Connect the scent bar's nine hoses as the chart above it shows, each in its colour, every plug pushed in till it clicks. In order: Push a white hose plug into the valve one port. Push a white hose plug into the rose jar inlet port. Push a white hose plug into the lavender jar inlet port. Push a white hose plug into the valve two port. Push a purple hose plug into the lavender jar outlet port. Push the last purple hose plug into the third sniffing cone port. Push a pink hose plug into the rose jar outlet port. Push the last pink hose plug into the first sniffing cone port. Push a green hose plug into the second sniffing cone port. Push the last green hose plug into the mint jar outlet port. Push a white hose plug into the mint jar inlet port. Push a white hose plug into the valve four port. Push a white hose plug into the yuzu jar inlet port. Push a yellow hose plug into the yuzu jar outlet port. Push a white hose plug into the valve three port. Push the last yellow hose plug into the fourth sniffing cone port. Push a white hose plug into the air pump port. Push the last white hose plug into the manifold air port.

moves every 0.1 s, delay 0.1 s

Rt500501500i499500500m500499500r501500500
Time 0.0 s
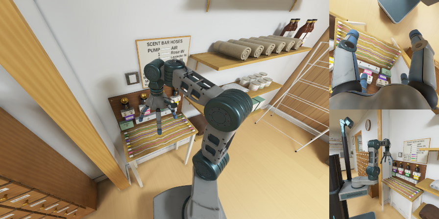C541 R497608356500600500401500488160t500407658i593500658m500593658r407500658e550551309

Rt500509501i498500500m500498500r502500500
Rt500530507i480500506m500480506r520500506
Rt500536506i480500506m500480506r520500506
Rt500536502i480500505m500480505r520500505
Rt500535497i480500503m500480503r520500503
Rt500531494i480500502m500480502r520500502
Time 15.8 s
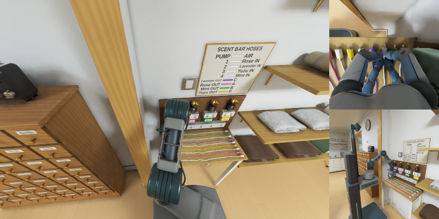C541 R511698381481598506563507578010t500483658i519500658m500513659r487500658e518576334

Rm500497498r507500499
Rt500510495i486500493m500483490r515500491
Rt500519489i473500484m500469479r528500480
Rt500521487i469500480m500464473r534500474
Rt500521487i469500479m500463473r534500474
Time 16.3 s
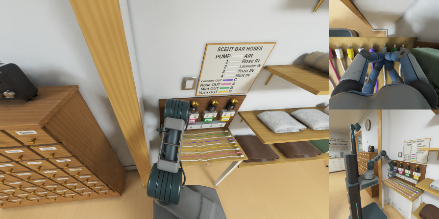C541 R511697381481598506563507578006t500486656i516500656m500511659r489500658e518576334

Ri468500479m500463473r535500474
R500502499t500522486i467500477m500462471r536500472
R500500499499500501500
R501497500499500503500
R503492500500500505500
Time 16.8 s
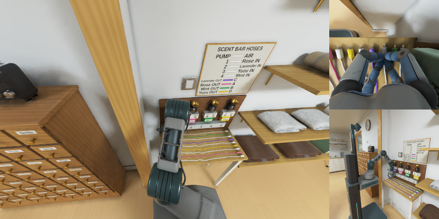C541 R511697380480598505562509578005t500487656i516500656m500511659r489500658e519576334

R505488500500500506500
R505487500499500508500
R505487501499500509500
R504489501500500507500
R503492500500500505500
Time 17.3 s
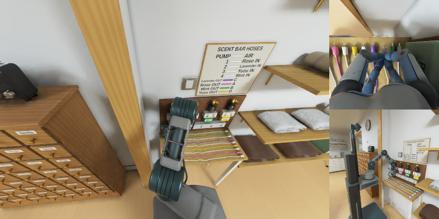C542 R513691381468595504561517577005t500487656i516500656m500511659r489500658e525574334

R502496500
R502499500499500502500
R500500500
R499500500500500500500
hold
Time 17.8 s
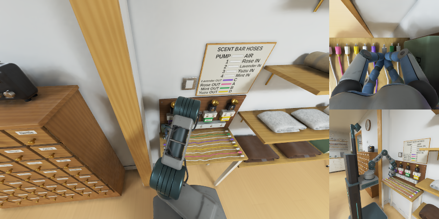C541 R513690381464593504560520577005t500487656i516500656m500511659r489500658e528574334

R500499500
R502495499500502501500
R503489497499504501500
R506479494499508502500
R508470491499512503500
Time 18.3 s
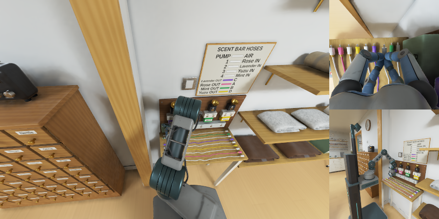C541 R514686380463593505563521575005t500487656i516500656m500511658r489500658e528572332

R510461489498516505500
R510456488498518505500
R510454487498518505500
R509454487499518506500
R510457487499518506500
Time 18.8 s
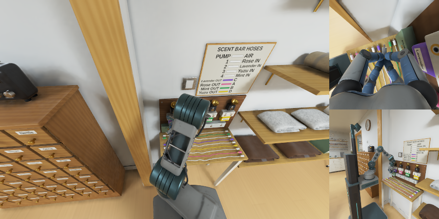C541 R519664374459590515581528552004t500487656i516500656m500510658r489500658e528560317

R511461488500519506500
R513473489501519506500
R516486490501518506500
R520500492502518506500
R522509493503518506500
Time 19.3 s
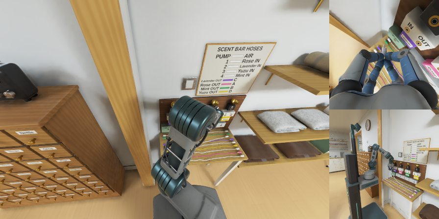C541 R526650369458585531590536523004t500487656i516500656m500510658r489500658e524553303

R523514493504518505500
R523515494504519504500
R522516494504519503500
R521516495505518503500e513505495
R521515496506518503500e514508492
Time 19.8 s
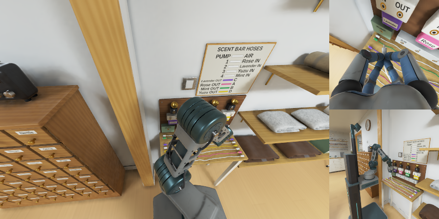C542 R538657366465579551590544495004t500487656i516500656m500510658r489500658e529554301

R520515496505518503500e514508493
R518514497505517502500e513507494
R516512498504515501500e510507494
R511508498503511500500
R506505499502506500500
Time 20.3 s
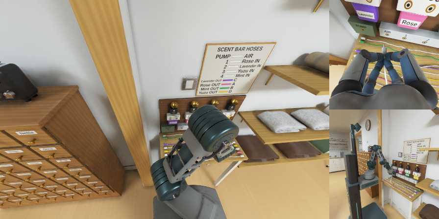C541 R548664365479572566583549473004t500487656i516500656m500509658r489500658e537558298

R503503500501503500500
hold
hold
hold
R502501501498500501500t500526483i462500472m500459466r540500467
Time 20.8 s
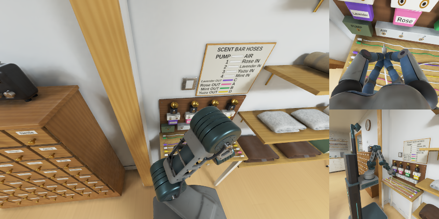C541 R549665365482571568582549470004t500487656i516500656m500509658r489500658e539559298

R504503502496500502500t500528480i459500467m500456461r543500462
R508507504493500504500t500529480i459500466m500456460r544500461
R512510507490500506500
R515513509487501508500
R516515510486502510500
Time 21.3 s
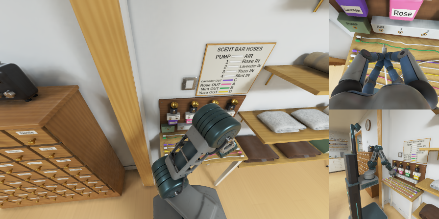C541 R553669367477577559578551464003t500487656i516500657m500509658r490500658e541560302

R517516511485503511500
R517516511485503511500
R514514514488502509500
R511511516491502507500
R506507518494502505500
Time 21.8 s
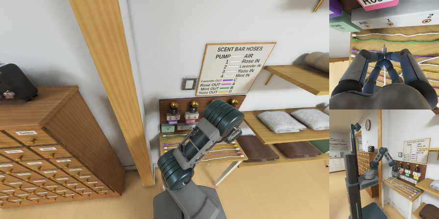C541 R561677373464584540566553448003t500487656i516500657m500509658r490500658e554566316

R503504517497502503500
R501501513
R500500508
R500500504
hold
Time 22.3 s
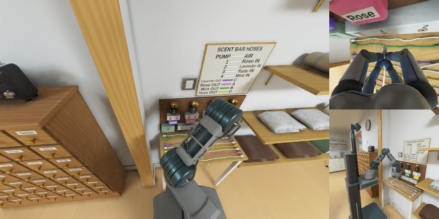C541 R562678380461585537563553444003t500487656i516500657m500509658r490500658e558570323

hold
hold
R499499502498500500500
R499498504497500500500
R499497508494500500500
R499496511491499499500
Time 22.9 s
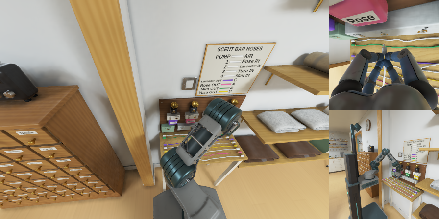C541 R562678380461585535563552443003t500487656i516500657m500509658r490500658e557570323

R499496512492499499500
R499497511494500499500
R500498509496500500500
R500500508
R499500506501500500500
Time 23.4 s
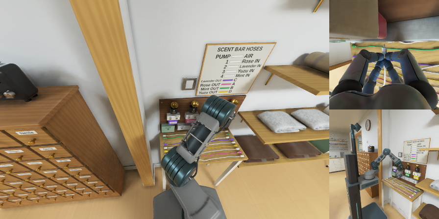C541 R561677386462589524564544437003t500487656i516500657m500509658r490500658e556570329

R499499504
R499499503502500500500
hold
hold
R500499504
